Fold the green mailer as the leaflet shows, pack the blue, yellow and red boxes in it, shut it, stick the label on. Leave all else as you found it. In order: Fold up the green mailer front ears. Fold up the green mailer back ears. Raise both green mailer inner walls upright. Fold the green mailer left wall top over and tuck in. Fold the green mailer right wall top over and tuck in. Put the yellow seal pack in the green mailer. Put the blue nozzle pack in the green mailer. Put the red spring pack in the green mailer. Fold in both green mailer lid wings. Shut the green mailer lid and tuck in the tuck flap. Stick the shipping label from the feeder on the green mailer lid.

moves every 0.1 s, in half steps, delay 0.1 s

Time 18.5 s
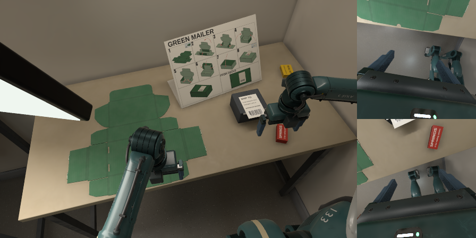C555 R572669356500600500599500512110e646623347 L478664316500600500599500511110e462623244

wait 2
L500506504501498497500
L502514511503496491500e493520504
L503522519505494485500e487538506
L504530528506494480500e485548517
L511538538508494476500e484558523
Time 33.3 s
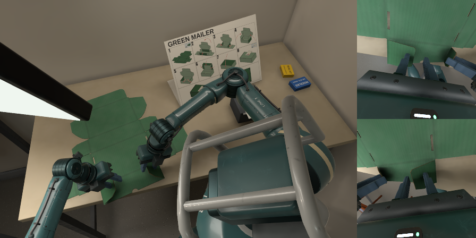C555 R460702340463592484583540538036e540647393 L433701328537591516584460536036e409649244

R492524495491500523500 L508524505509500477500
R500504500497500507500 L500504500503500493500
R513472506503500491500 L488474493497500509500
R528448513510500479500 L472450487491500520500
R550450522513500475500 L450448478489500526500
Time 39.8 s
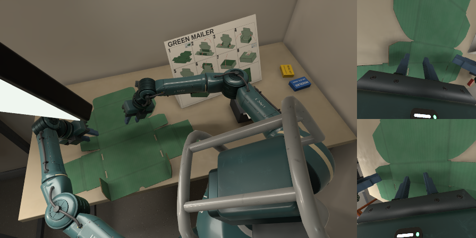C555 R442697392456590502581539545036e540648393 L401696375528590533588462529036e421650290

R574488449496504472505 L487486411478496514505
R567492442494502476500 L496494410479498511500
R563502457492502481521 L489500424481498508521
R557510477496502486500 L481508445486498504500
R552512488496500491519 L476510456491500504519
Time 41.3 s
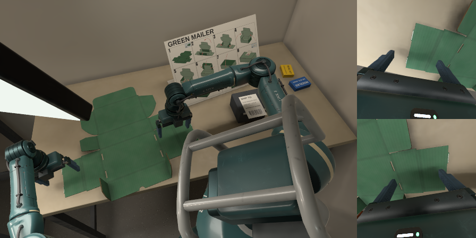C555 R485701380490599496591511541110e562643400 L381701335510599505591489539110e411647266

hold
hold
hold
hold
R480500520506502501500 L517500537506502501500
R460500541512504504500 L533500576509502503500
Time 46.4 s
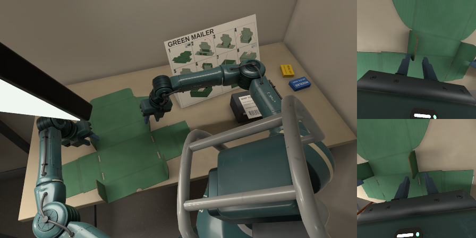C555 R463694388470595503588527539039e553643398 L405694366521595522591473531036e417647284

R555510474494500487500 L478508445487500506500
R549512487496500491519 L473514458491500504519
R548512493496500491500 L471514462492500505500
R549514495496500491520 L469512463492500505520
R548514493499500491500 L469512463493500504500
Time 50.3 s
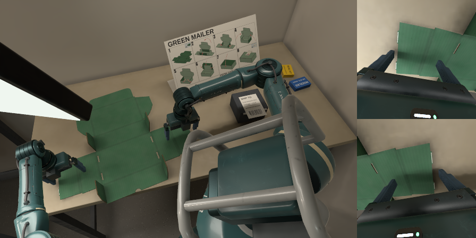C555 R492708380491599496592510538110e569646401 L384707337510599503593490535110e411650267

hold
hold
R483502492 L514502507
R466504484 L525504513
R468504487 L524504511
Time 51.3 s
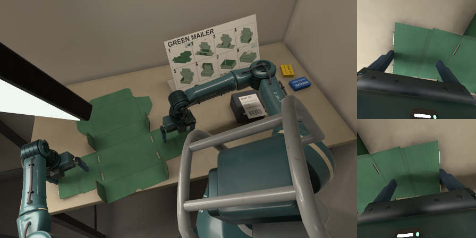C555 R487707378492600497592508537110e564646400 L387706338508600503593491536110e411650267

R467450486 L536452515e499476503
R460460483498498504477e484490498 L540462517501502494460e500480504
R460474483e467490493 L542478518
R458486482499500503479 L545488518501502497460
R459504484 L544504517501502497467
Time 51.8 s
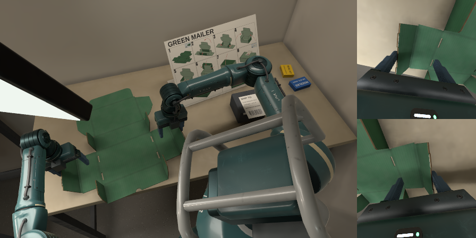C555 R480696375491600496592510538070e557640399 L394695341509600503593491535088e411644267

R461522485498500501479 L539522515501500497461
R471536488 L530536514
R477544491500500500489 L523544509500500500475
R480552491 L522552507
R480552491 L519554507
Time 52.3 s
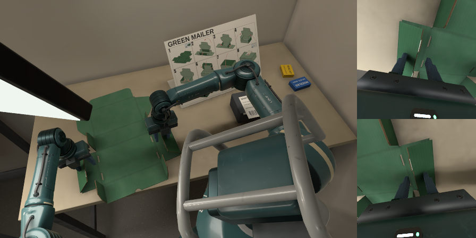C555 R472702372491600496592510538036e548643397 L403701345509599504593490535043e412647269

R488538496 L512536504
R498508501 L503508501
R513470506 L490470495
R525444510500500500491 L475444490500500500490
R537450517505500490500 L460450486496500512500
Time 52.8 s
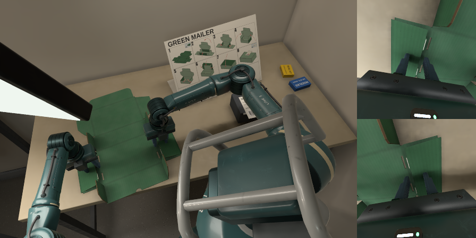C555 R470706371491600496592510538036e547645396 L405706345509599503593490535036e412649269

R544474519511500474484 L453474483490500525485
R546490520515500464500 L450492482487500535500e502474506
R545496518513500465500 L456494483487500535500
R529498512509500477500 L472496490491500523500
R510498505
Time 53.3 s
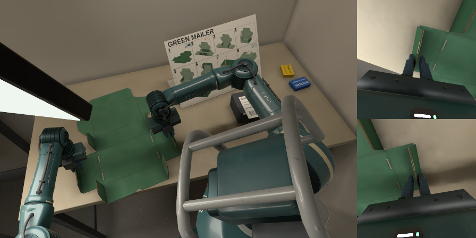C555 R481699375512599505592487538016e546639395 L393699341488599496593513535016e412643269

hold
R500500500500500500493 L502500499500500500493
hold
L500500500
hold
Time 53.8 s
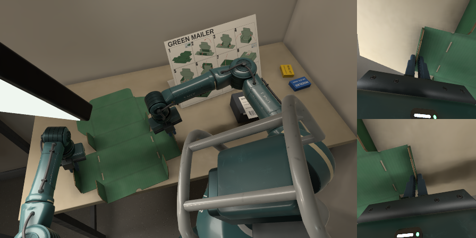C555 R483699376516598507591482538007e545638395 L392698341484598494592517534008e412642269

R500500500500500500493 L500500500500500500492
hold
R501500502500500500500
hold
hold
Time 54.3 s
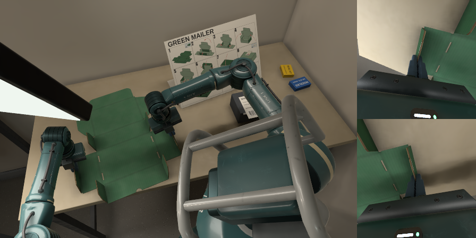C555 R482699376516599506591483537002e545638395 L392698341484599494592517535002e412642269

hold
R499478498 L502478499
R493456497 L506454501
R486444493e485466488 L513442506
R476446489 L524446511
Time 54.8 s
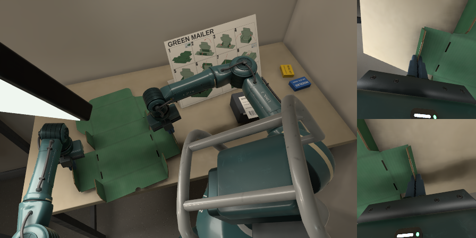C555 R482693376517598507591482537002e545636395 L393692341483598494592518535002e412641269

R467450486 L536452515
R467460486 L536462515
R492496495 L509496503
R520530509498498504513 L481530493501502497512
R526534514495498508500 L474536489502502492500
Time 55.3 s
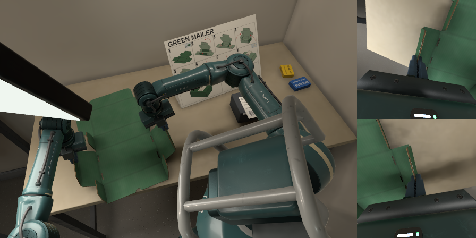C555 R478686374517598507591482537002e540631391 L397685342483598494592518535002e413637271

R514516507494500513521 L482516495504502488519
R508498502495500515500 L490502495507502486500
R503486501495500515517 L493494497507500486500e497496492
R493462497494500516500 L504466502505500485500
R482446490494502513516 L520440501505500485494
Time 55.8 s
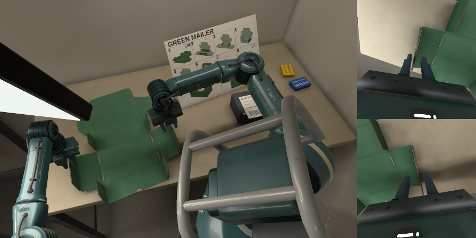C555 R481687376505600502592494538040e550634396 L393688341494600498593506535024e412640269

R451462477495512508500 L542458473
R420490461499522503515 L557494437502500496493
R404508451500528500500 L564516418
R405512452500530500516 L570518417500500500495e492506407
R415524457500530500500 L573518417
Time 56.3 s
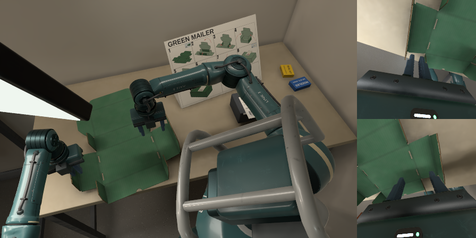C555 R464682367500600500597500523069e538631391 L406682329500600501594500535008e410639256

R427538464500528500515 L573518417499500498494
R444560472501522502500 L570518417
R460580478501516502513 L567516423
R474594486500514500500 L542510451
R481598489500512500503 L517506482498500501500
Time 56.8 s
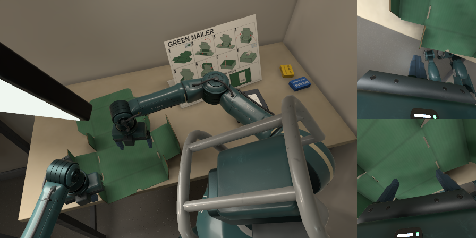C555 R448696359501600500600499502099e521637380 L424686308500600501594500534000e411641235

R488580493501508502500
R496556498
R500540500
R500534500498500501500
R500532500
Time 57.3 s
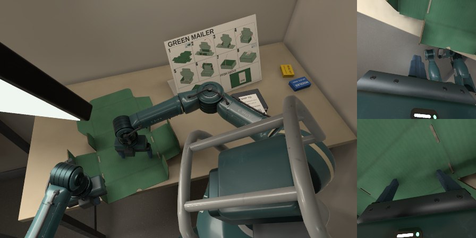C555 R446711358500600501600500497100e518647378 L425687307499600500594501535000e411641234

R500534500
hold
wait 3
L492502503
hold
hold
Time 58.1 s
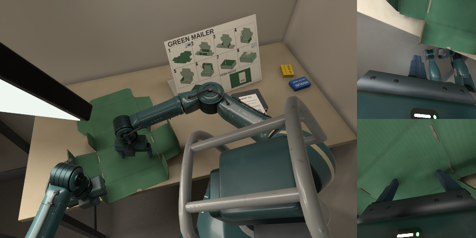C555 R446711358500600500600500497100e518647377 L424687307499600500594501534000e411642234

hold
L502538506499498498500
L504572509
L502580511500498500500e498520508
L499560513e498510508
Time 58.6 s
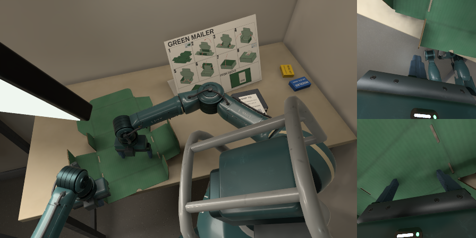C555 R446711358500600500600500497100e518647377 L425696308500600500594500535000e411644234

L496534517
L491516520
L490494521
L489478524
L485468531
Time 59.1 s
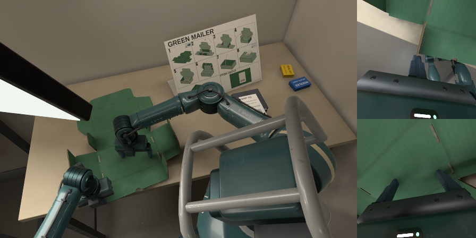C555 R446711358500600500600500497100e518647377 L424701311500600500593500536000e410645238

L481468541
L478474547
L479480552
L478490555502500499500
L478498557
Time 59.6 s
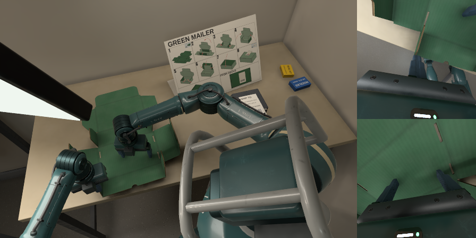C555 R446711359500600500600500496100e518647377 L421693321500600499593501536000e409643246

L476510559
L477522556
L477534553
L477542546e504506540
L484544527
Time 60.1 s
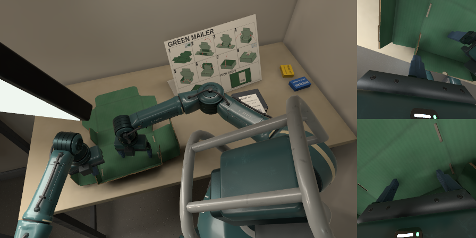C555 R446711359500600501600500496100e518647377 L416690335499600502593500536000e410642258

L492536505
L492496495
L488462500496500498500
L479452533507500500500
L469464566516500506500
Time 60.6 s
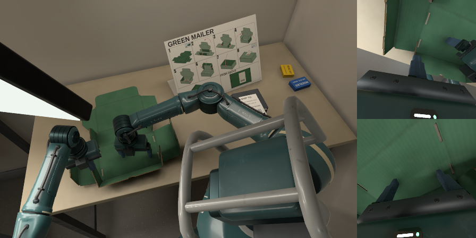C555 R446711359500600501600500496100e518647377 L413686338499600501593500537000e411640262

L460486585522500507500
L459498595525502510500
L460502600526500511500e514502551
L458504601526500511500e517502551
L459512598525500510500e519506555
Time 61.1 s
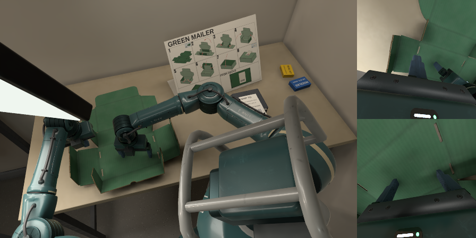C555 R446711359500600501600500496100e518647377 L404683361491597522593500536000e413639273

Re501506502 L461522594522500507500
L463532593516500506500
L466538584510500505500
L480530554507500503500
L490514521
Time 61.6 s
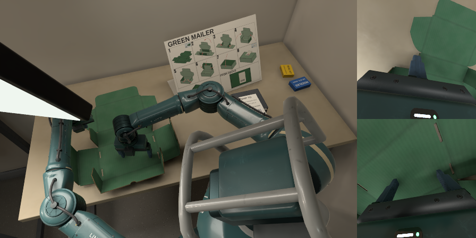C555 R446711359500600501600500496100e518646377 L396689384486592535593500536000e421643291

L495504503
hold
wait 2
L497506502
hold
hold
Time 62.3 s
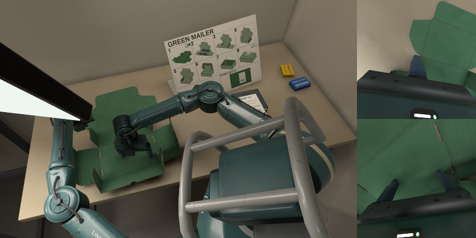C555 R446711359500600501600500496100e518646377 L395689385486592537593500536000e423644293

hold
L503532519500508500500
L507560536500516500500
L506566534499514498500
L501548516500508500500
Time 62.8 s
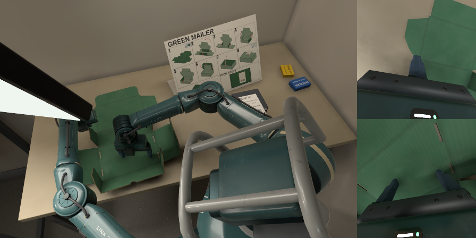C555 R446711359500600501600500496100e518646377 L397697390488592537596500529000e425648297

L500528500
L501512487
L502494482
L504484476
L507478467
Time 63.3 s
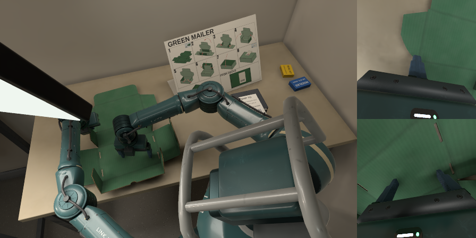C555 R446711359500600500600500497100e518646377 L398700388489592539596500527000e425650296

Re502516503 L509474459e468478451
L512476452
L512482449
L513492446
L513500444
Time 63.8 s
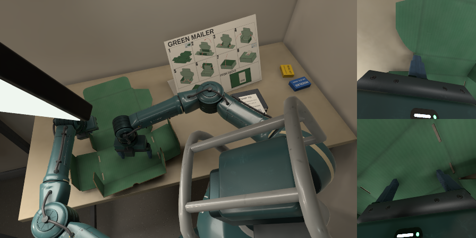C555 R446711358500600500600500498100e518646377 L400692378488591540596501527000e417646283

L516514440
L515522442
L515530445
R502526503500504500493 L512538449
R508488505501516502500 L506540465
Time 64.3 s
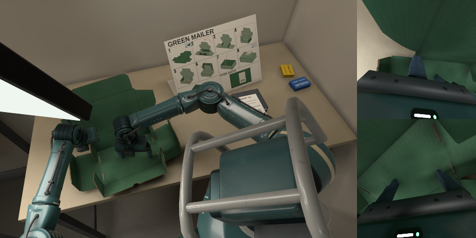C555 R446711358500600500600500498100e518646377 L405691365488591540596500527000e412646269

R513444506503530505486
R510402508505536508500
R512392507504538507494
R518404505503536505500
R524424501503536505497
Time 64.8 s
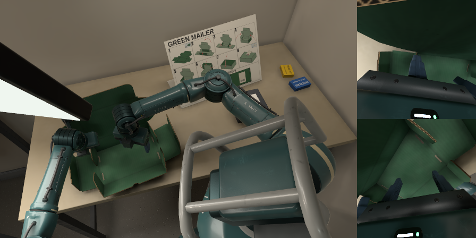C555 R450692359496600504596505471080e522636380 L405692362489591540596500527000e411646265

R525454498506536506500
R526480495506536506497
R529494493503538505500
R531500492503538505497
R533502493504538507500
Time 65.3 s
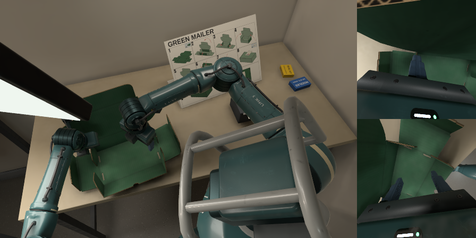C555 R457682357492599510580512441071e529627383 L405692362489591539596500527000e411646265

R533502493504538507500
R535502492503538505500
R534504490503538505495
R534506490504538507500
R530508488504538507500
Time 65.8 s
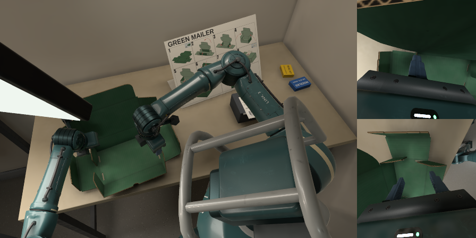C555 R467682354491598518555520419066e534623386 L405692362489591539596500527000e411646265

R526518478503538505500
R521528470505536504500
R512522478504522502500
R503510493500508500500
hold
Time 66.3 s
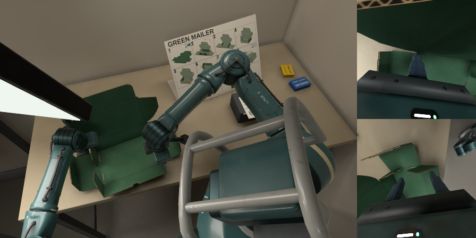C555 R473686349492597524530525408066e534621384 L405692362489591539596500527000e411646265

hold
hold
hold
R495504503
hold
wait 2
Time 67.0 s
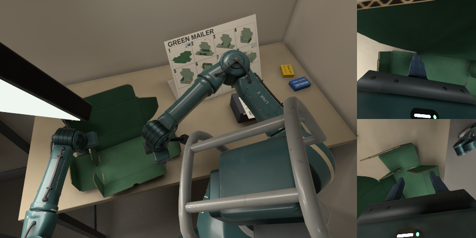C555 R473686349493597523530524408066e534622385 L405692362489591539596500527000e411646265

R500518504500492500500
R504528509500484500500
R499522520500486500500
R488508529
R479502537
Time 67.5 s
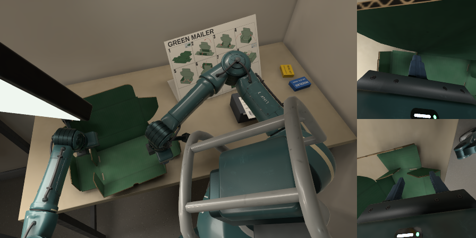C555 R473690351490597523537525411066e535624386 L405692362489591539596500527000e411646265

R476506544
R477510549
R477516549499502498500
R477524546492502495500 L497530502
R478530540486500493500 L496528505
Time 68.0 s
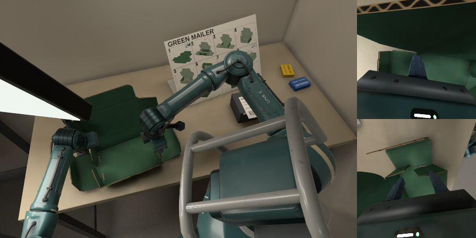C555 R468689361491597520537522410065e537625388 L405692361489591539596500527000e411646265

R481536536482500490500 L494526506
R484538534479500490500 L496526505
R491536523480500491500
R495532510483500492500 L496520498496500498512
L495490474494500494500e497486481
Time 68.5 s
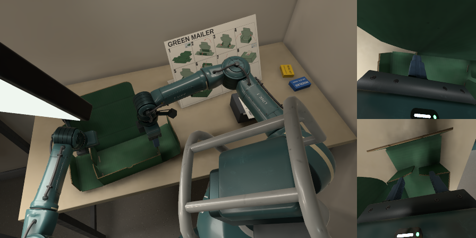C555 R465693369498600502538503408065e537633390 L405691362489591539596500527000e411646266

L493456452495500492525e494470461
L488438445494500487500e494472458
L487452447492500484521
L482468454491500482500
L479476456490500480519
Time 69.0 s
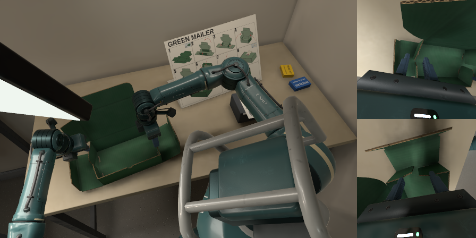C555 R465693369499600501538501408065e537633390 L403681350498594534596492527039e410642258

L478482459489500479500
L478484459490500478520
L481492467491500479500
L482500476490500480520
L481514486488502477500
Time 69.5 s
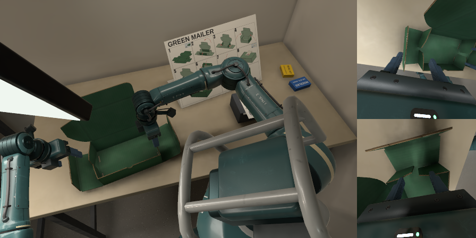C555 R465693369499600501538501408065e537633390 L398676340516595526593477529073e410641255

L479526497487502473519
L484542508486500471500
L492554517486500475518
L508576519491500487500e507526533
L519586519497500495500
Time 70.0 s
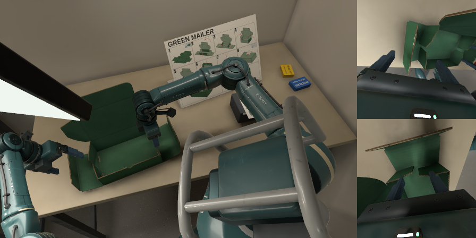C555 R465693369499600501538501408065e537633390 L395685340537592515586460532109e411644267

L517562511
hold
hold
hold
hold
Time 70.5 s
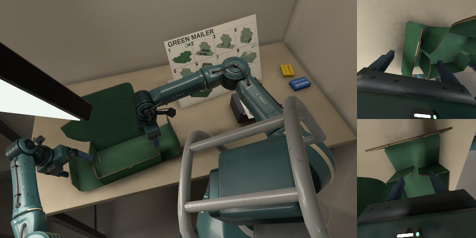C555 R465693369499600501538501408065e537633390 L397695342538591514586459532110e411649268

hold
hold
L499500503
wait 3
L509526506500498500500
L521546510500496500500
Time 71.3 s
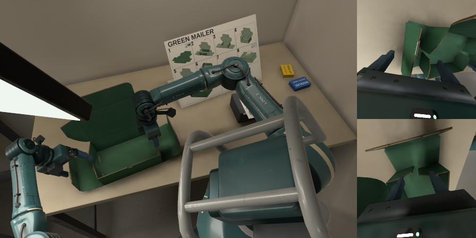C555 R465693369499600501538501408065e537633390 L398695342538591514586459532110e411649268

L521552510500496500500
R499524503 L518540510
R499528503 L518524510
R499532503 L522506512499500498500
R499536503 L519492511503500491500
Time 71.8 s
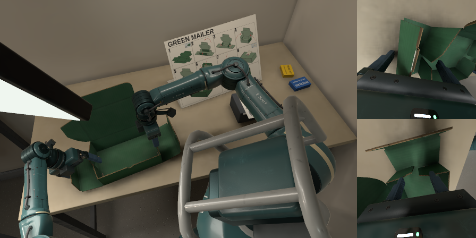C555 R465693369499600501538502408065e537633390 L403704344537592515585460534110e411653266

R499540503 L513480508506500484500
L509472506509500477500
L507468507510500475500
L510466508508500476500e501496502
L514462510507500481500e499492503
